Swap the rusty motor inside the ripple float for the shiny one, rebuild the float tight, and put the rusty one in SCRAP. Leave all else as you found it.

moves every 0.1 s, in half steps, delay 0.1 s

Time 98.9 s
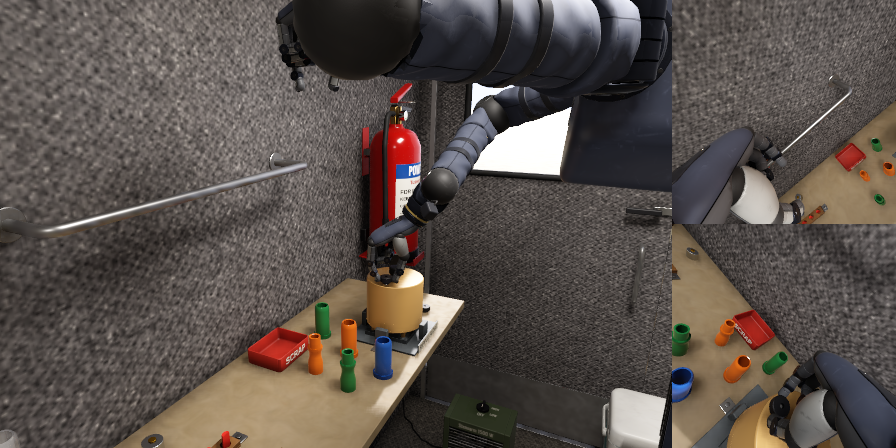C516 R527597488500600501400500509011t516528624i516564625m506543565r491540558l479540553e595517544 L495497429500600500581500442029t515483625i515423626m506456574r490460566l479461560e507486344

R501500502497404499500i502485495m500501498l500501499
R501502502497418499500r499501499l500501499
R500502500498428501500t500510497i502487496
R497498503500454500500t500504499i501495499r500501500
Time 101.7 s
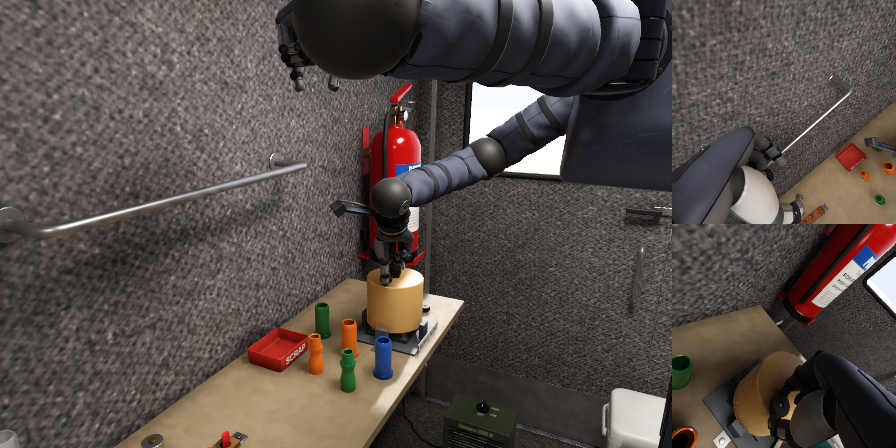C516 R527596488500600500517500598012t515527624i515566626m507543574r490540566l479539559e583538513 L495497429500600500581500442029t515483625i515423626m506456574r490460566l479461560e507486344

R500500500500436500500t501511497i502489497m500500497r500500497l501501498e512478549
R501500502500402500500t501514496i502484495
R501500502500390500500m500500497r500500497l501500497e529454585
R501498502498390501500t501515496m500500497r500500497l500500498
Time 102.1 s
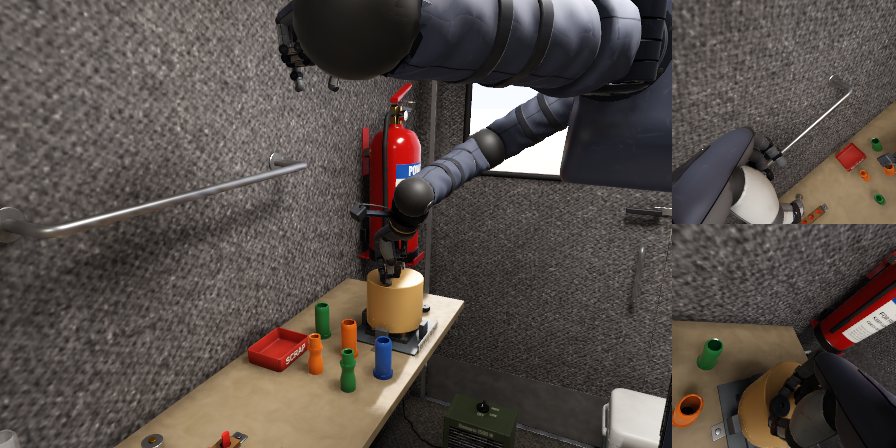C516 R527597488500600500466500594010t516529624i515565625m507543571r490540563l479540558e586534522 L495497429500600500581500442029t515483625i515423626m506456574r490460566l479461560e507486344

R500498500498390501500m500500497l500500498e537442582
R500500500500388500500t500515496m500500497r500500497l500500498
R502500499500388500500m500500497r500500497l500501498e535432566
R500498500498388501500
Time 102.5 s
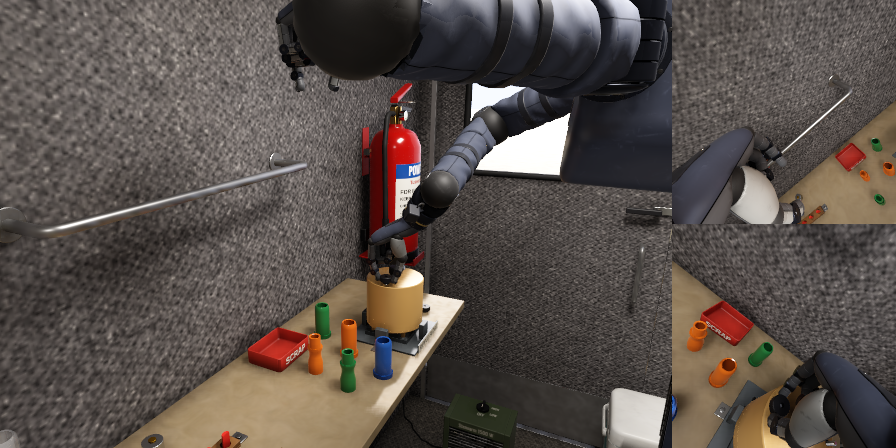C516 R527597488500600501408500539010t516529624i515565625m507543568r491540560l479540555e593523539 L495497429500600500581500442029t515483625i515423626m506456574r490460566l479461560e506486344

R502500499497388499500i503485496m500500497r500501497l500501498e510416539
R500500500498396501500
R501500502498414501500
R500500500497426499500i502484495m500501498r499501499l500501498
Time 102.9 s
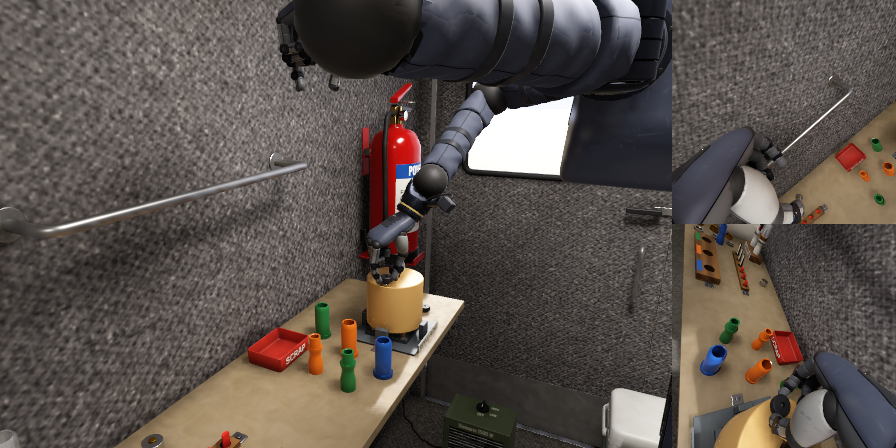C516 R527597488500600501408500461010t514530624i516565626m507543564r491541557l479541553e595505547 L495497430500600500581500442029t515483625i515423626m506456574r490460566l479461560e507486344

R498500501497440499500
R496494501500468500500
R498492501500490500500t503514496m500501500r500502499
hold
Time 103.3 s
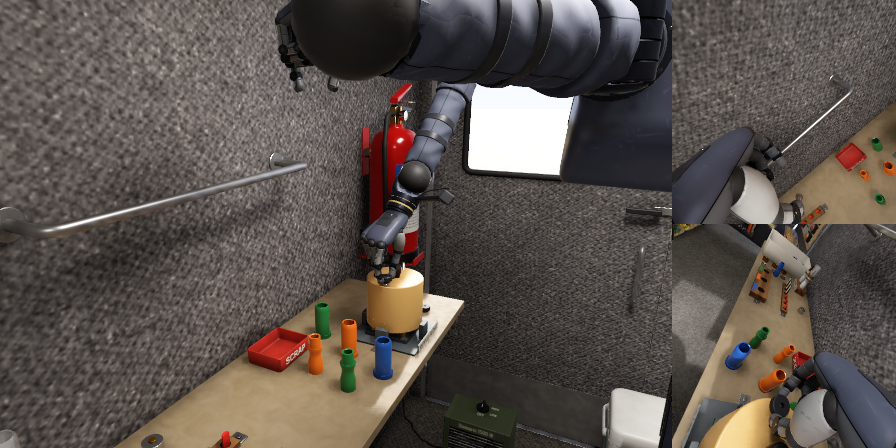C516 R527596488500600500426500432010t514529624i516565625m507544563r490542556l478542551e582487538 L495497429500600500581500442029t515483625i515423626m506456574r490460566l479461560e507486344

hold
hold
hold
R499498498500516500500
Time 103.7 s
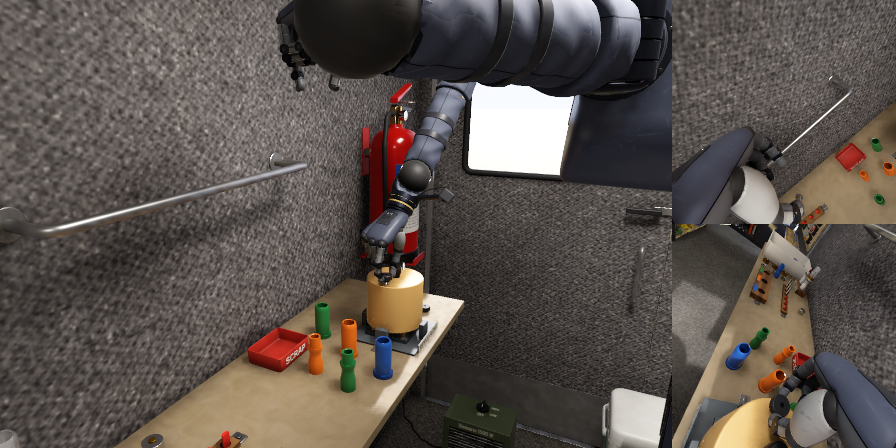C516 R527596488500600500427500432011t515529624i516565625m507545563r490543556l478542551e581485537 L495497430500600500581500442029t515483625i515423626m506456574r490460566l479461560e507486344

R501494497500530500500
R503490501500536500500
R501490502501538502500
R501492502501538502500
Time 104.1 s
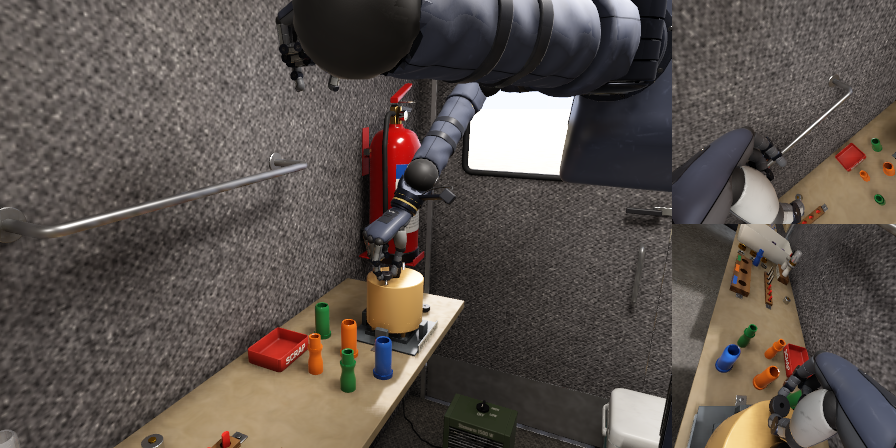C516 R527594488500600500414500449011t515529624i516564625m507545563r490543556l478542551e590495545 L495497430500600500581500442029t515483625i515423626m506456574r490460566l479461560e507486344

R500490500500536500500
R497486499500530500500
R499482503500526500500
R495478517500522500500
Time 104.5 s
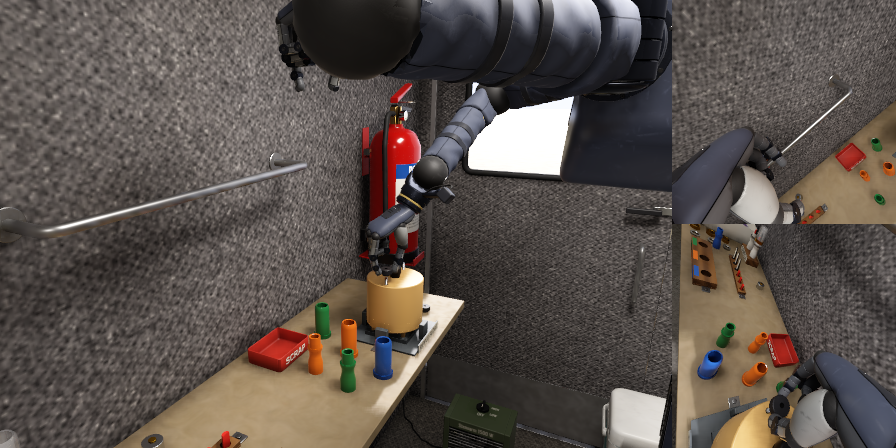C516 R527592488500600500404500472011t515529624i516564625m507545563r490543556l478542551e597505549 L495497429500600500581500442029t515483625i515423626m506456574r490460566l479461560e507486344

R489478534500522500500
R483486553500526500500e512492509
R479496565500532500500e514500508
R478502568500536500500e513506506
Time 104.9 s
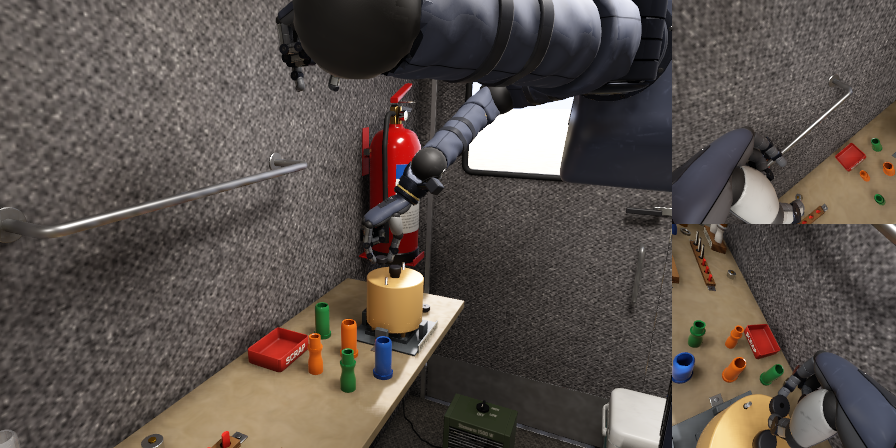C516 R524588497500600500400500491011t515529624i516564625m507545563r490543556l478542551e600505550 L495497429500600500581500442029t515483625i515423626m506456574r490460566l479461560e507486344

R480504567500538500500e510510503
R480502567501536502500e507508502
R480502567500534500500
R479512571502534499500t503516496i502486496
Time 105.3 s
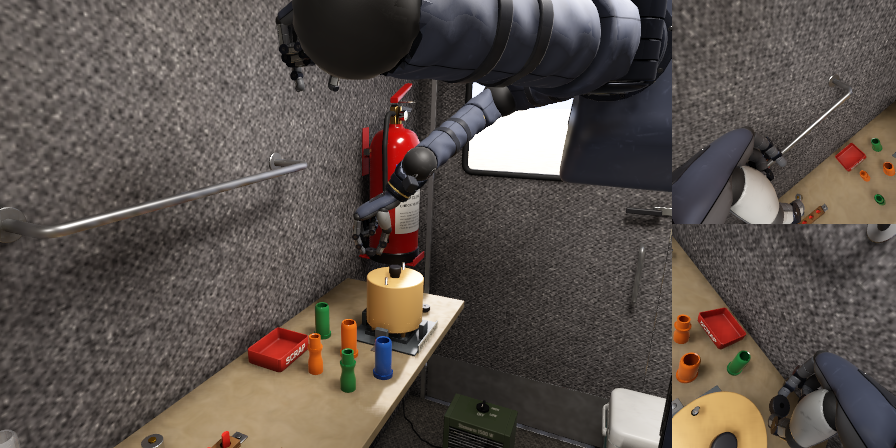C516 R520589511500600500402500518011t515529624i516564625m507545563r490543556l478542551e603506552 L495497429500600500581500442029t515483625i515423626m506456574r490460566l479461560e507486344

R476522575502536499500
R477536572500536500500
R477546566501536502500e487530483
R479554565501536502500e479532478
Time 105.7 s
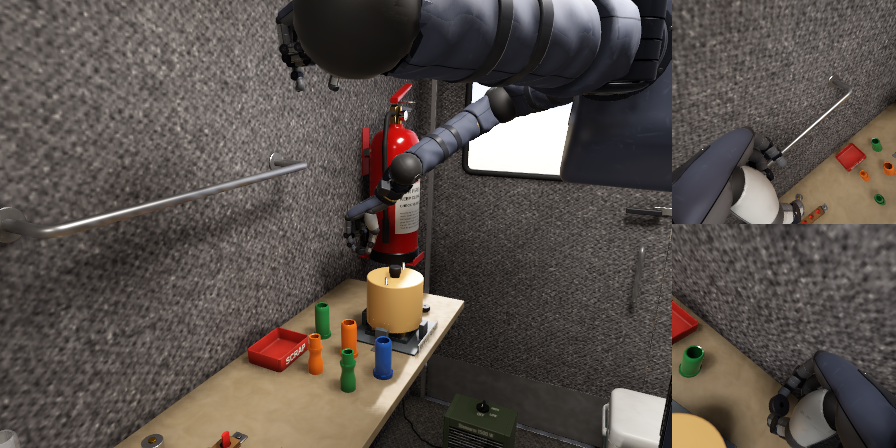C516 R515595527500600499410501544011t516529624i516565626m507545563r490543556l478542551e602510550 L495497429500600500581500442029t515483625i515423626m506456574r490460566l479461560e507486344

R479558565500536500500
R481564560500534500500
R484570549502530499500
R490578531503518501500
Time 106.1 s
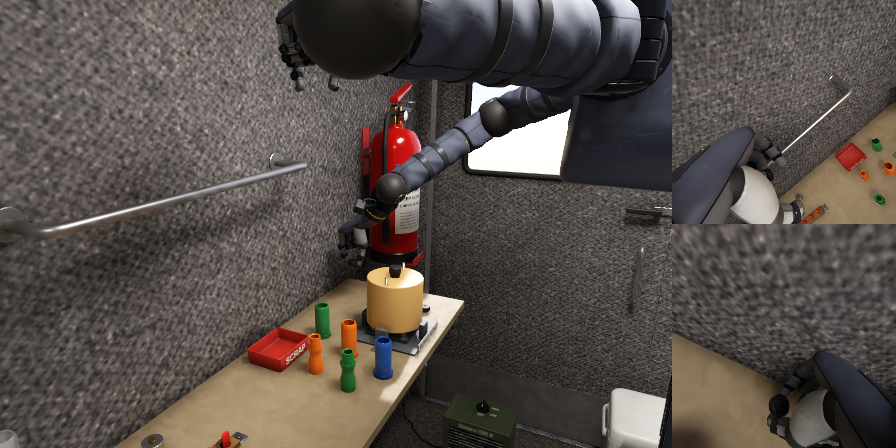C516 R510608540500600499424501566011t516529624i516565626m507545563r490543556l478542551e598518545 L495497429500600500581500442029t515483625i515423626m506456574r490460566l479461560e507486344

R495584517
R499574504t501514495e483540459
R500552500
R499526498
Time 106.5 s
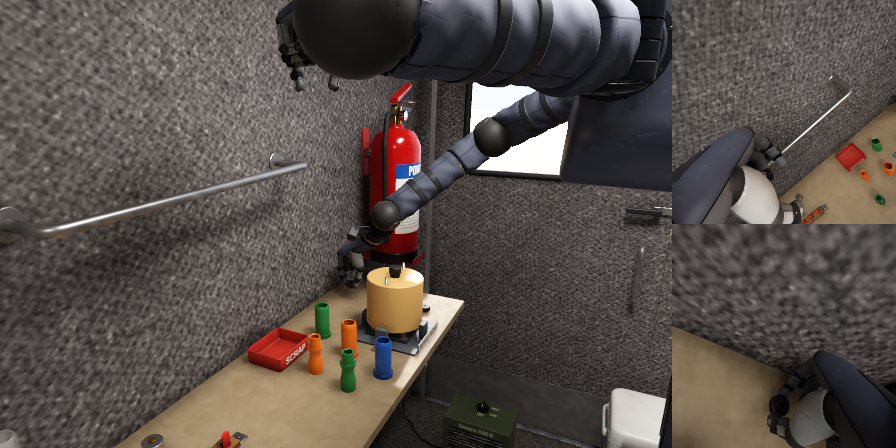C516 R509624544500600500428500569011t516529624i516565626m507545563r490543556l478542551e594529535 L495497429500600500581500442029t515483625i515423626m506456574r490460566l479461560e506486344

hold
hold
hold
R501514502
R501528504
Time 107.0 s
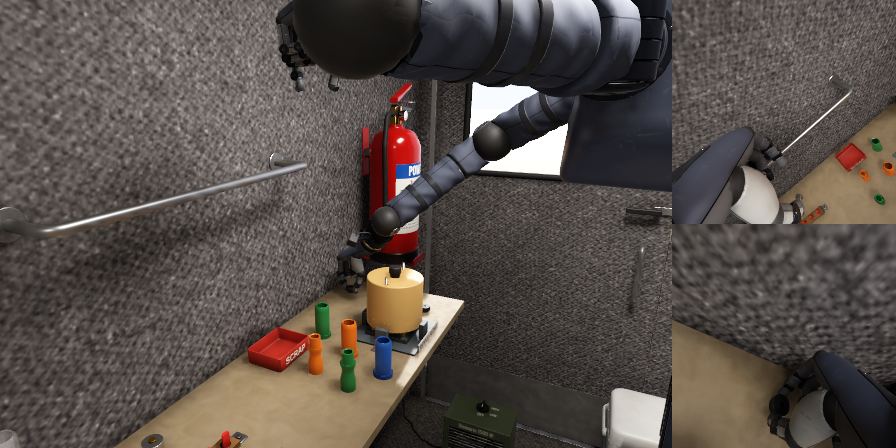C516 R509626544500600500428500569011t516529624i516565626m507545563r490543556l478542551e593531533 L495497429500600500581500442029t515483625i515423626m506456574r490460566l479461560e507486344

R503528501
R499518498t500511497i501488496
Rt500504499i500496499
R500502500t500499500i500501500
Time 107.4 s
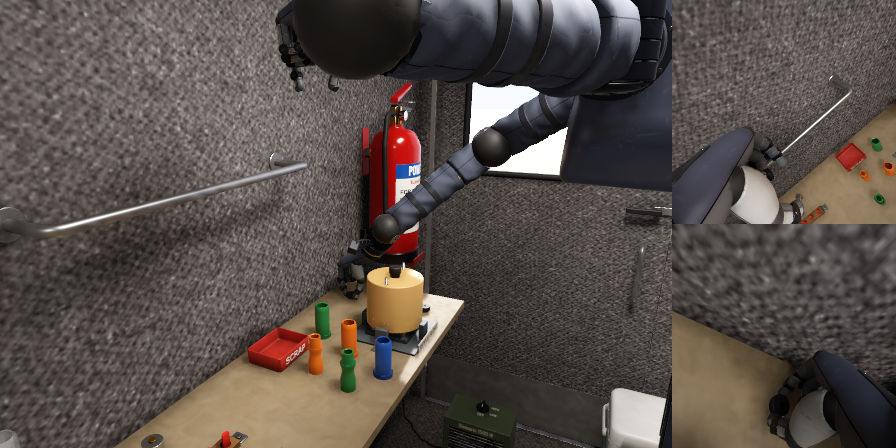C516 R510631544500600500428500569011t516529624i516565625m507545563r490543556l478542551e592534529 L495497429500600500581500442029t515483625i515423626m506456574r490460566l479461560e507486344

Rt500498500i500502500
Rt501497500i501503500
Rt500496500i500504500
Rt500494500i500507500m500499505r500498504l500499504
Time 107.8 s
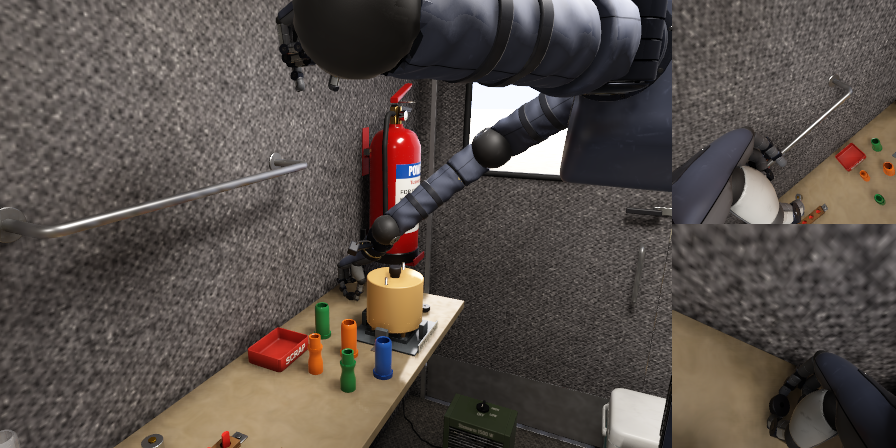C516 R510632544500600500428500569015t516527624i515567625m507545563r490543556l478542551e592534529 L495497429500600500581500442029t515483625i515423626m506456574r490460566l479461560e507486344

Rt499495500m500499506l500499503
Ri500503500m500500506r500498507l501498506
Rm499500506r500499504l500499503
Rm499499505r500500504l500500503
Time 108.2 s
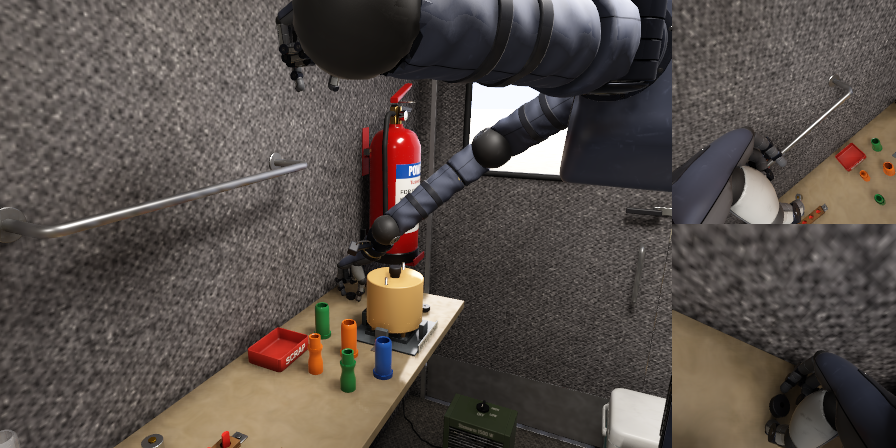C516 R509632544500600500428500569023t516521624i515574625m507544569r490541560l478540554e592534529 L495497429500600500581500442029t515483625i515423626m506456574r490460566l479461560e507486344

Rr500500502l500500502
Rm500500502r500500502
Rr500500502
R500498500l501500501
Rt499499501r500499501
